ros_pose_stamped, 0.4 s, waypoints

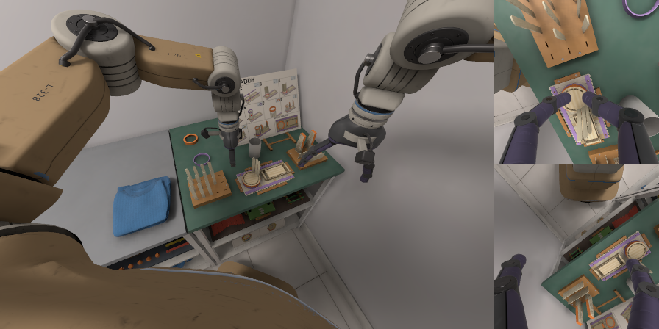R 399 -93 267, 0 0 -100, 0 100 0, 126, tips 0 -74 146, 0 74 147. L 452 201 141, 0 -1 -100, 91 41 0, 13, tips 0 15 146, 0 -15 147. Base. Head 19 50. Camera 94 26 588, 61 21 -77, 32 -95 0
right_pose: {position: {x: 0.3985, y: -0.0935, z: 0.2671}, orientation: {x: 0.000, y: -1.000, z: 0.001, w: 0.001}}
right_gripper: {position: 0.1261}
right_thumb: {thumb_x: 0.0000, thumb_y: -0.0744, thumb_z: 0.1461}
right_index: {index_x: 0.0000, index_y: 0.0737, index_z: 0.1467}
left_pose: {position: {x: 0.4522, y: 0.2012, z: 0.1407}, orientation: {x: 0.543, y: 0.840, z: -0.003, w: 0.002}}
left_gripper: {position: 0.0133}
left_thumb: {thumb_x: 0.0000, thumb_y: 0.0153, thumb_z: 0.1456}
left_index: {index_x: 0.0000, index_y: -0.0147, index_z: 0.1466}
base: {forward: 0.0000, left: 0.0000, turn_left: 0.000}
head: {pan: 0.326, tilt: 0.872}

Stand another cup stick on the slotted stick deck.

right_pose: {position: {x: 0.3985, y: -0.0932, z: 0.2672}, orientation: {x: 0.000, y: -1.000, z: 0.001, w: 0.002}}
right_index: {index_x: 0.0000, index_y: 0.0736, index_z: 0.1468}
left_pose: {position: {x: 0.4007, y: 0.2620, z: 0.1248}, orientation: {x: 0.416, y: 0.909, z: -0.002, w: 0.002}}
left_gripper: {position: 0.0138}
left_thumb: {thumb_x: 0.0000, thumb_y: 0.0161, thumb_z: 0.1458}
left_index: {index_x: 0.0000, index_y: -0.0149, index_z: 0.1467}
base: {forward: -0.0001, left: 0.0001, turn_left: 0.000}
head: {pan: 0.328, tilt: 0.873}
